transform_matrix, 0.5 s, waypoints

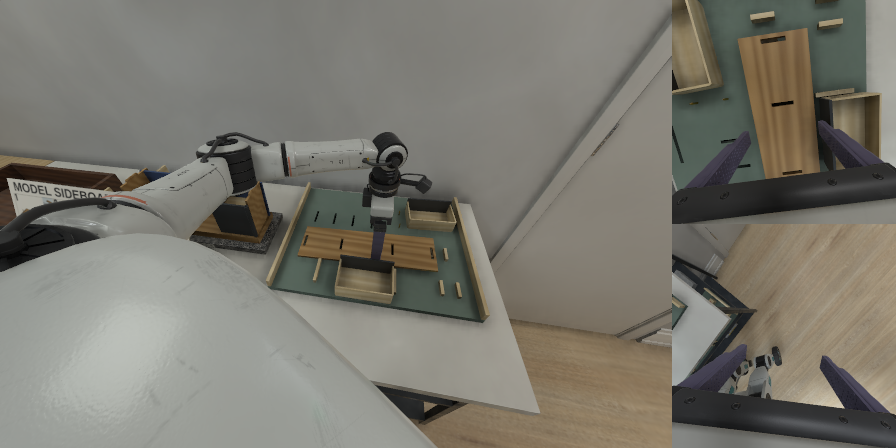R 330 -380 1121, 0 0 -100, -42 -91 0, 128. L 530 277 860, 1 -3 -100, -83 -56 0, 118. Base. Head 43 45. Camera 130 56 1360, 52 48 -71, 68 -73 0
right matrix: 0.906 -0.423 -0.001 0.330 -0.423 -0.906 0.000 -0.380 -0.001 0.000 -1.000 1.121; gripper: 0.128
left matrix: 0.560 -0.829 0.012 0.530 -0.828 -0.560 -0.026 0.277 0.028 0.005 -1.000 0.860; gripper: 0.118
base: 0.000 0.000 0.000
head: 0.751 0.784

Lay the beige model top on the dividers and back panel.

left matrix: 0.554 -0.832 0.019 0.527 -0.832 -0.554 -0.027 0.274 0.033 -0.001 -0.999 0.835
head: 0.749 0.784
